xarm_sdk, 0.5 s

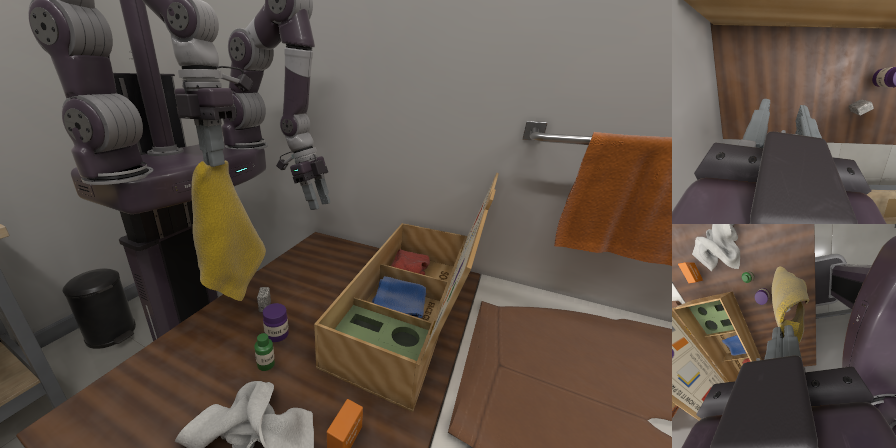R 292 -127 400, 1 -1 -100, -100 -2 -1, 4. L 321 188 215, 32 0 -95, -14 -99 -4, 40. Base. Camera 793 -530 532, -46 79 -41, 87 50 -1
right.set_servo_cartesian([291.7, -127.1, 399.6, -179.4, -0.8, -89.1])
right.set_gripper_position(37)
left.set_servo_cartesian([321.3, 187.7, 215.2, -177.4, -18.8, -8.7])
left.set_gripper_position(358)
base.move(0.0, 0.0, 0.0)

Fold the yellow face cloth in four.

right.set_servo_cartesian([329.8, -40.0, 395.2, -179.3, -0.1, -89.0])
right.set_gripper_position(11)
left.set_servo_cartesian([321.3, 187.8, 215.2, -177.4, -18.8, -8.7])
base.move(-0.1, 0.1, 0.0)
